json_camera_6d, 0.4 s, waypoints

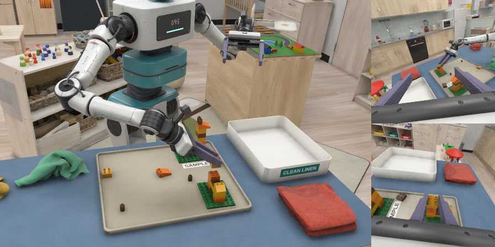R 98 116 1158, 75 46 46, 23 48 -85, 30. L 222 -246 1374, -15 74 -65, -99 -10 12, 128. Base. Camera 783, 4 -88 -48
{"right": {"position": [0.098, 0.116, 1.158], "rotation": [0.616, -0.745, -0.255, 0.228, 0.478, -0.848], "gripper": 0.030}, "left": {"position": [0.222, -0.246, 1.374], "rotation": [-0.019, -0.664, -0.747, -0.988, -0.101, 0.115], "gripper": 0.128}, "base": [0.000, 0.000, 0.000]}

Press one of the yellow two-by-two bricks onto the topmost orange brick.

{"right": {"position": [0.100, 0.119, 1.158], "rotation": [0.617, -0.745, -0.254, 0.224, 0.476, -0.850], "gripper": 0.001}, "left": {"position": [0.222, -0.247, 1.374], "rotation": [-0.019, -0.665, -0.747, -0.988, -0.101, 0.115], "gripper": 0.128}, "base": [0.000, 0.000, 0.000]}
